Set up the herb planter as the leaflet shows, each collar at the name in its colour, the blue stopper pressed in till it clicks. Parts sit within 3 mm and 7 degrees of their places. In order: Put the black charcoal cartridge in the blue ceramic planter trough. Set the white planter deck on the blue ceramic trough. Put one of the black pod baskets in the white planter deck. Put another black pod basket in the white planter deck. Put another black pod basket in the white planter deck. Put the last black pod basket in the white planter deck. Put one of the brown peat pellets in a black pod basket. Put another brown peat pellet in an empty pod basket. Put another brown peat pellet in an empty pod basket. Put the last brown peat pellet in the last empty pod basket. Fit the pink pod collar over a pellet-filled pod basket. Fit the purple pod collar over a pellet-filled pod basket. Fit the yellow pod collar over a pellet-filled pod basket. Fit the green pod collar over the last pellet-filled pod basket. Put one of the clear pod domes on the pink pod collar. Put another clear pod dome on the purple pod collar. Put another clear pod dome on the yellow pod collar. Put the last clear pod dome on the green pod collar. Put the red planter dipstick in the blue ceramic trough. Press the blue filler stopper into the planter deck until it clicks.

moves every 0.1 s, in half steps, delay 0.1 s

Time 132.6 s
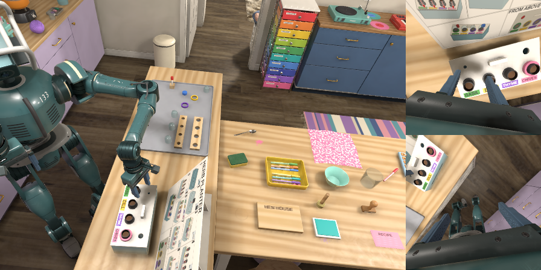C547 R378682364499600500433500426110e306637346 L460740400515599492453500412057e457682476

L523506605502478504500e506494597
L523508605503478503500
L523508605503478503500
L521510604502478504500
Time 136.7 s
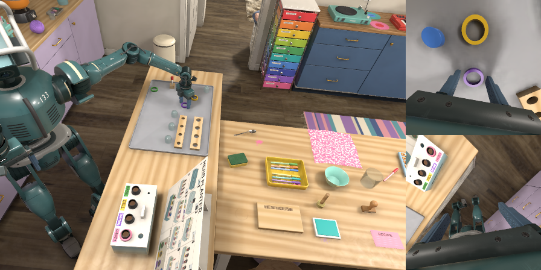C547 R378682364499600500433500426110e306638346 L493771563500600500566500425057e423687558

hold
hold
L500500500500500500484
hold
hold
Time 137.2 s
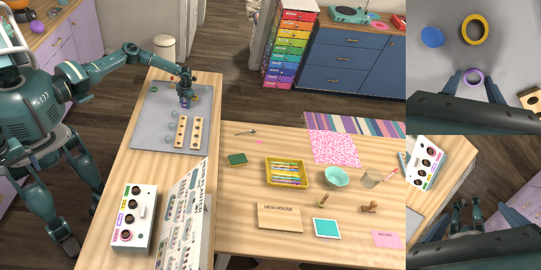C547 R378682364499600500433500426110e306638346 L493771563500600500566500425044e423687558

hold
L498490496500502500500
L497472489
L495458473500506500500
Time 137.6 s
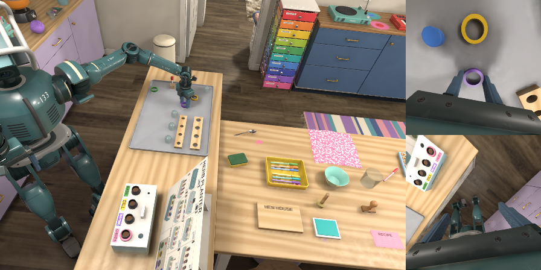C547 R378682364499600500433500426110e306638346 L493769562500600500565500424043e423687558

L489452452500512500500
L484452431500516500500e478502512
L479454416500520500500
L477464403499522501500
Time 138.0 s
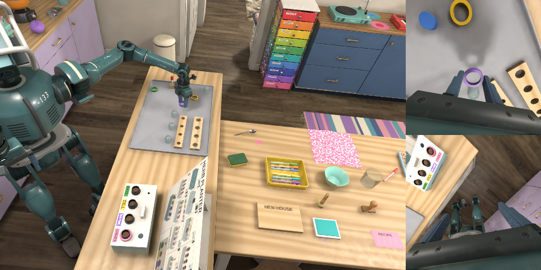C547 R378682364499600500433500426110e306637346 L490759550501600500557499418043e418687561

L476478399500522503500
L477486398500524500500
L476488396499524501500
L476488396499524501500e525504485
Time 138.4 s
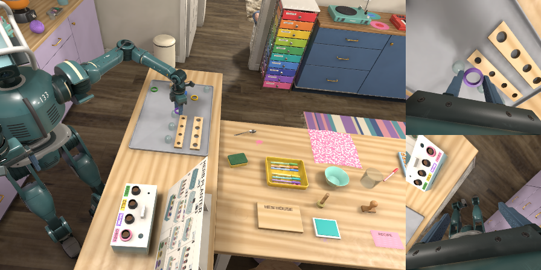C547 R378682364499600500433500426110e306637346 L485754528501600500542500409043e418686561

L476488396499524501500e530506482
L476488396500524500500
L476490396500524500500
L476490396499524501500
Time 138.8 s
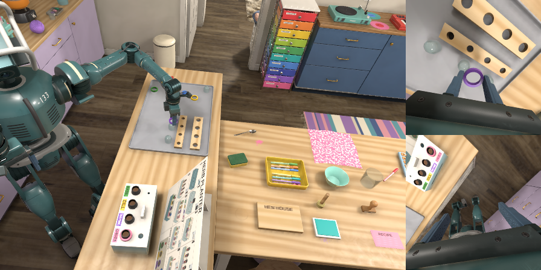C547 R378682364499600500433500426110e306638346 L480751505500600500525500403043e425686557

L477488398499524501500
L476488396499524501500
L476488396500524500500
L476490396500524500500
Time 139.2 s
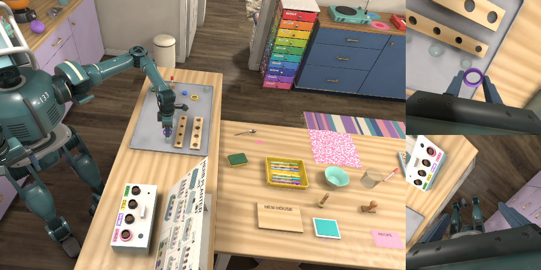C547 R378682364499600500433500426110e306638346 L475749482500600500506500400043e436686548

L477490398499522501500e555494431
Re499496499 L477488398499522501500e551488427
L476488396500524500500
L476488396500524500500
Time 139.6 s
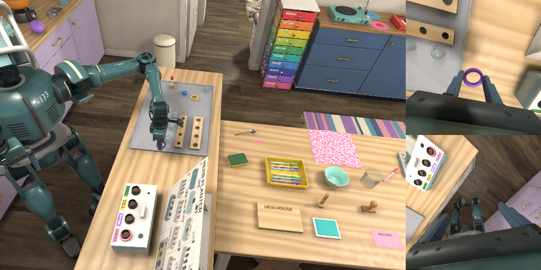C547 R378682364499600500433500426110e306637346 L470746459499600500489500401043e448684533

L476488396499524501500
L477488398497524500500
L477488398499524499500e524490406
L476488396500524500500e518488400
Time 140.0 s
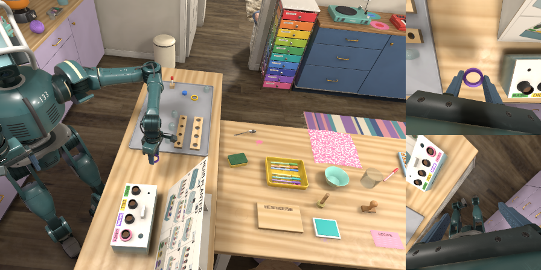C547 R378681364499600500433500426110e306637346 L464743434499600500468500405043e458683508

L476488396500524500500e511492396
L477492398500524500500e503494402
L477492398497524500500
L476494396497524500500
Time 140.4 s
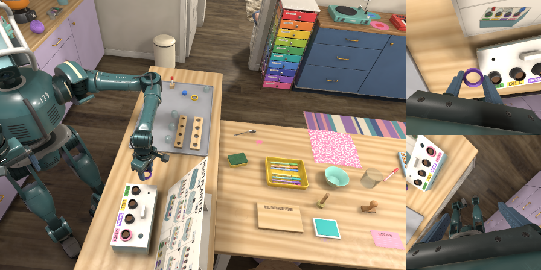C547 R378682364499600500433500426110e306638346 L459741411499600500451500413043e459682485

L476496396500522500500
L476502396500522500500
L477504398497524500500
L479508405497522500500
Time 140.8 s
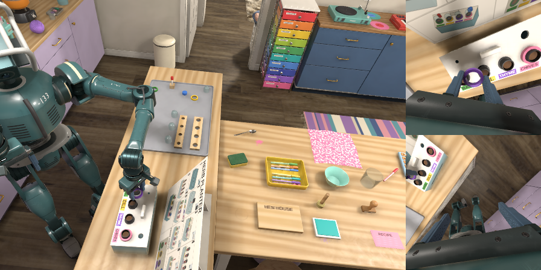C547 R378682364499600500433500426110e306638346 L454741388499600501437500423043e453683462

L481512417499520499500
L486512435499516499500
L492510455499510499500
L496508472
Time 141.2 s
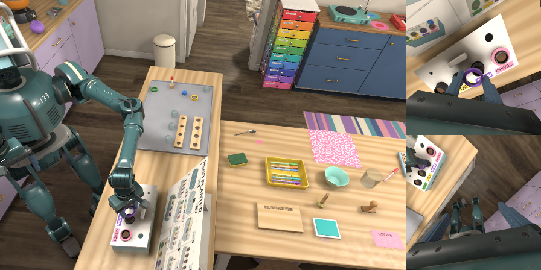C547 R378682364499600500433500426110e306638346 L450743374499600501428500430043e446684449

L500504489499502499500
hold
hold
hold
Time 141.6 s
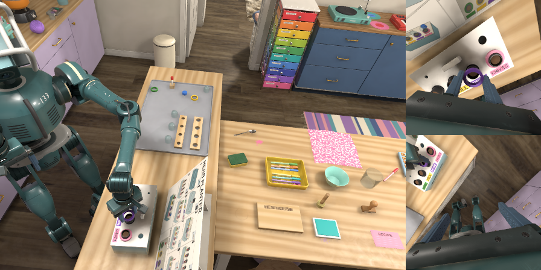C547 R378682364499600500433500426110e306638346 L450744372500600500427500432043e443685446

hold
L500500500
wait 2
L500506500
L501512501
L501514501
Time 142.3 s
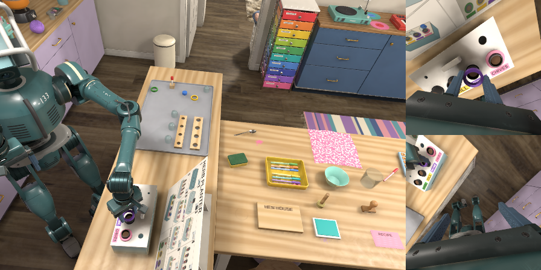C547 R378682364499600500433500426110e306638346 L450745371500600500427500432043e443685446

L500512500
L500514500
L500516500
L500522500
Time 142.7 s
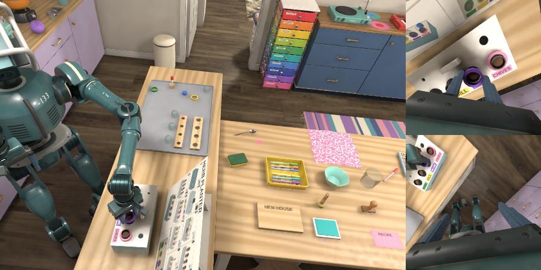C547 R378682364499600500433500426110e306638346 L450748372500600500427500432043e443687446

L499524499
L500516500
hold
hold
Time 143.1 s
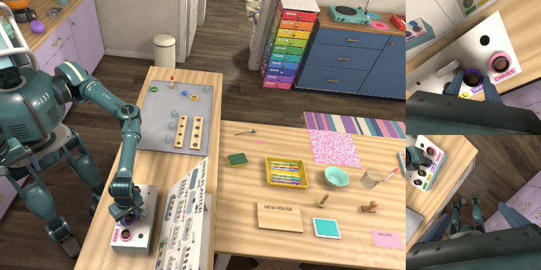C547 R378682364499600500433500426110e306638346 L450751372500600500427500432043e443689446

hold
L500500500500500500514
hold
hold
hold
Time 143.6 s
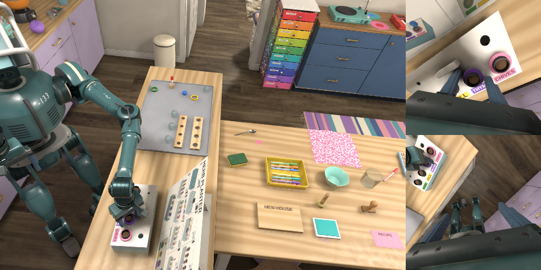C547 R378682364499600500433500426110e306638346 L450751372500600500427500432057e443689446

L500488500
L500468500
L503456508500498500500
L507458522500496500500
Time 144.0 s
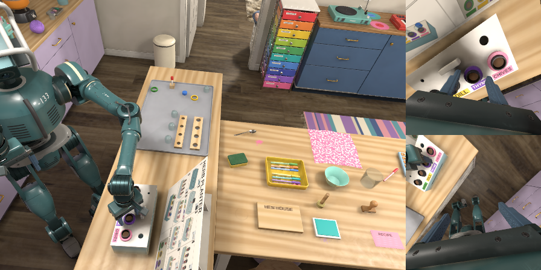C547 R378682364499600500433500426110e306638346 L450747372500600500427500432057e443687446

L512470546500490500500
L520482573499484499500
L527490592499480499500
L528496602499478499500
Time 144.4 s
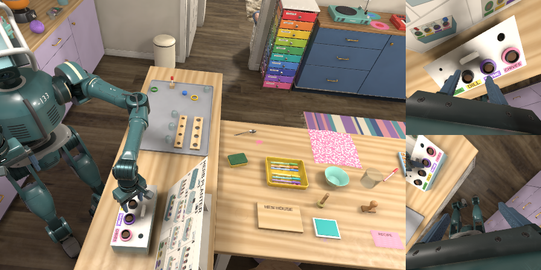C547 R378682364500600500433500426110e306638346 L454741384501600499434500425057e450683457

L530500603499478499500
L530500603500478497500
L530502606500478497500
L530504606500478500500e509496606
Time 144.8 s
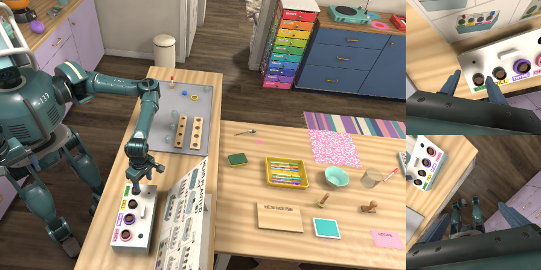C547 R378682364499600500433500426110e306638346 L461741410503600498449500414057e459682486

L530508603500478500500e501496599
L530512603500478497500
L529514605500478497500
L530514603500478497500
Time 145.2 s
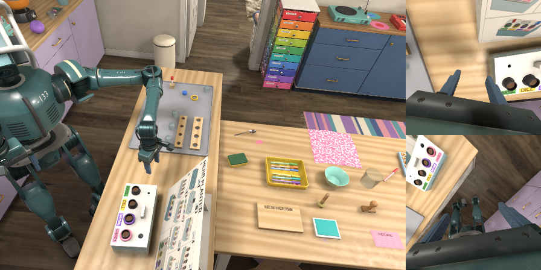C547 R378682364499600500433500426110e306637346 L466743430505600497462499407057e458682503

L528512602500478497500
L528514602500480497500
L530514603501478499500
L530512603503478497500
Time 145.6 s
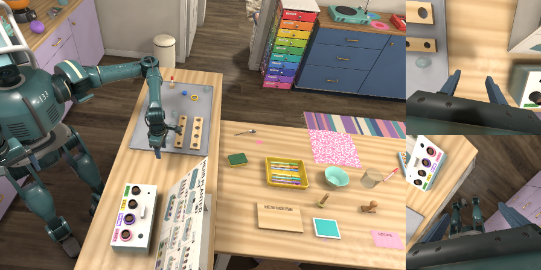C547 R378682364499600500433500426110e306637346 L473746456507600498480499402057e450684529

L530512603501478496500
L530512603500478497500
L528512602500478497500
L528514602500478497500e447508557
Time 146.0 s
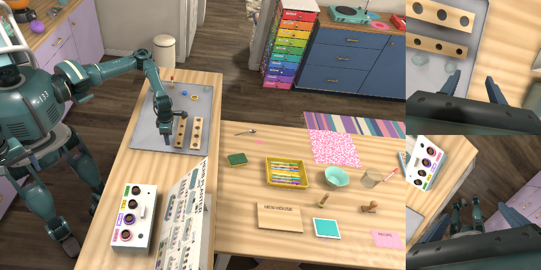C547 R378682364500600500433500426110e306637346 L479748476510600499495499400057e442685542

L529514605501478496500e448506550
L529512605501478496500e451504545
L530512603500478497500e455502537
Re500500500 L530512603501478499500e459504530
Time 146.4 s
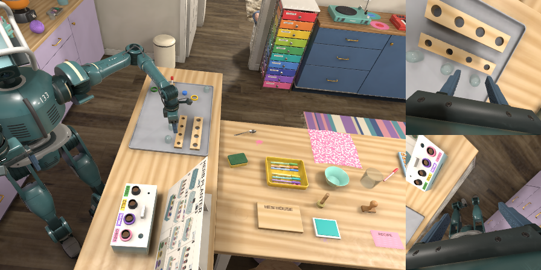C547 R378682364500600500433500426110e306638346 L485751499512599501512499401057e431686553

L530512603503480497500e460502526
L530512603501480496500e467502521
L529514605501478496500
L527514604503478497500
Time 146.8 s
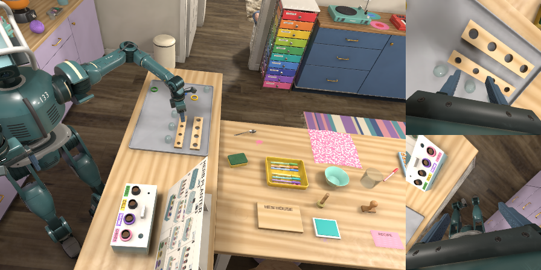C547 R378682364500600500433500426110e306637346 L492754522514599503528499404057e422686559

L528514602503478497500
L530516603501478496500
L530520603501478496500e499506499
L528520602503478497500e507508495
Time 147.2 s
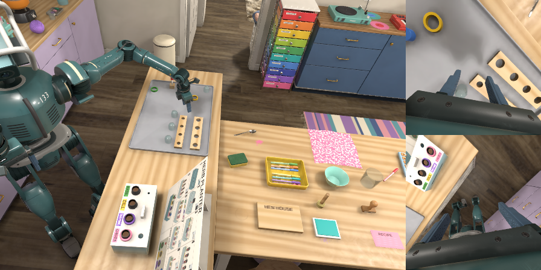C547 R378682364500600500433500426110e306638346 L498758545515599507543500410057e419686561

L530520601503478497500e514502491
L528520602501478496500e523502486
L527520595503480497500e529502480
L523518581501484499500e537502474
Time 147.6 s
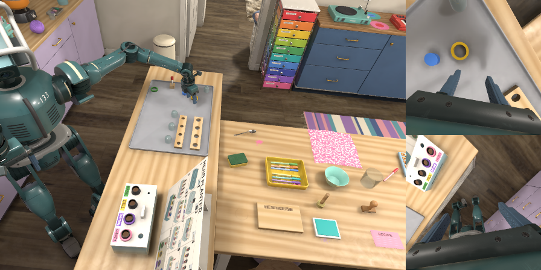C547 R378682364500600500433500426110e306638346 L503762568516598511558500418057e422687559

L520514564501488499500e536502473
L513508548501490499500e527504476
L508504527501494499500
L505502510
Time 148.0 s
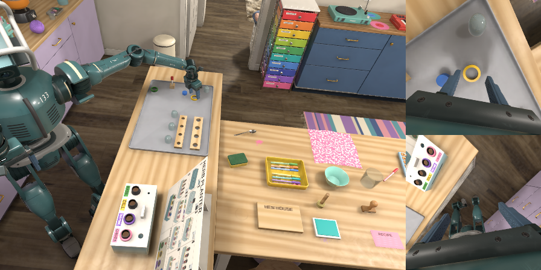C547 R378682364500600500433500426110e306638346 L507765581515598513565500424057e430688554

hold
hold
hold
hold
L499512499501498499500
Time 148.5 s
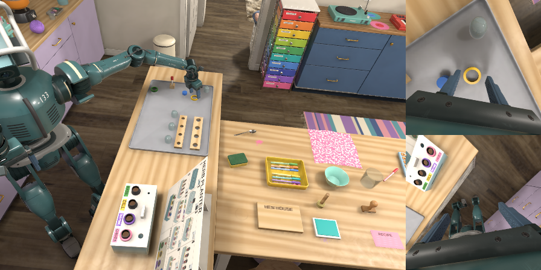C547 R378682364499600500433500426110e306638346 L507765582515598513565500424057e431688553

L497524500
L499526501
L500522500
L500512500
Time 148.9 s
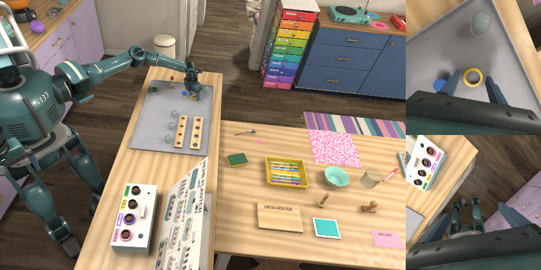C547 R378682364499600500433500426110e306638346 L507769582516598514566500425057e432688552

hold
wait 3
L500500500500500500484
hold
hold
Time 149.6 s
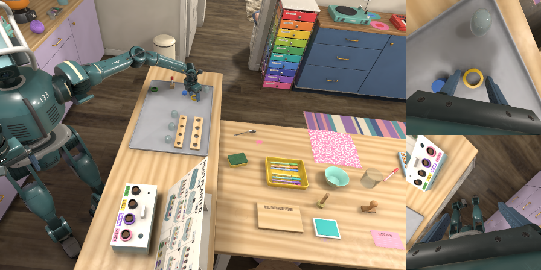C547 R378682364499600500433500426110e306638346 L507770582516598514566500425051e433688551

hold
hold
hold
L498492493500502500500
L496476483500504500500
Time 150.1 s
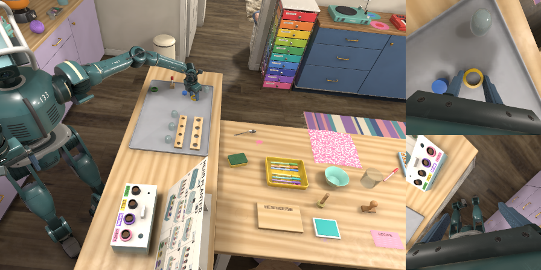C547 R378682364499600500433500426110e306638346 L507770581516598514566500424043e432688552

L489468465500510500500
L482470437500518500500
L475474415500522500500
L472476404500524500500
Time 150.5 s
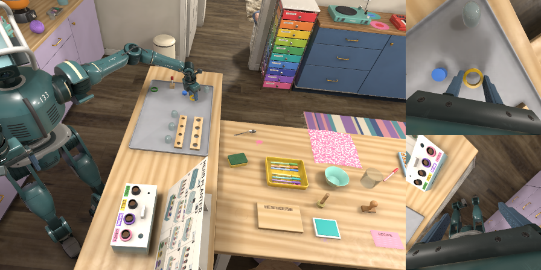C547 R378682364499600500433500426110e306638346 L505765573517598512559500420043e425687557

L470476399500526500500
L470476397499528501500
L470478399499528501500e483500506
L469480398499528501500e490506505
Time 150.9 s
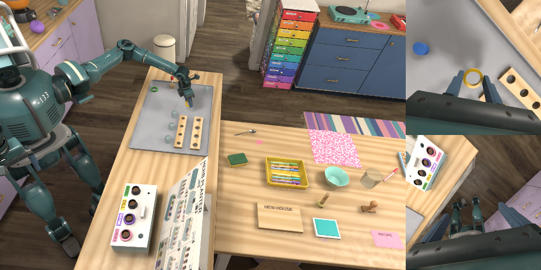C547 R378682364499600500433500426110e306637346 L498758549520598509540500408043e416685562

L470482397499528501500
L470484397499526501500
L470488397499526501500
L469490395500528503500
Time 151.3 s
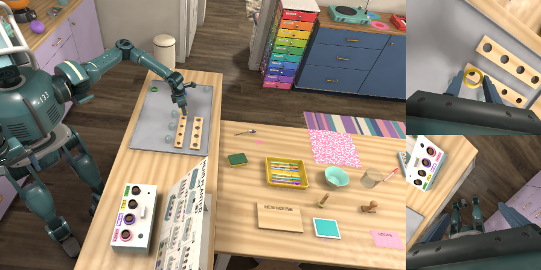C547 R378682364499600500433500426110e306637346 L491754526521598504521500402043e418685562

L469490395500528500500
L470490397500528500500
L470488397499528501500
L470488397499528501500
